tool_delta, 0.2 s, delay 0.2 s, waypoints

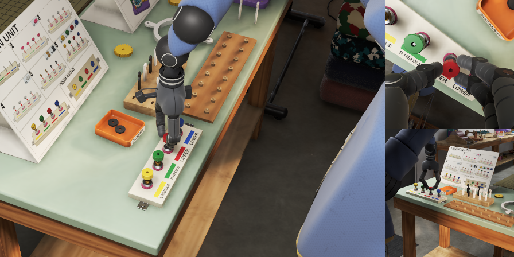R 6 1138 1161, 0 100 -1, -21 1 98, 18, tips 0 -22 177, 15 19 178, -15 18 178. Base. Camera 2071, 4 69 72, 100 -6 0

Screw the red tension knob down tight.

R501500500499501594485t500509497i500493498m500493498 B500500500
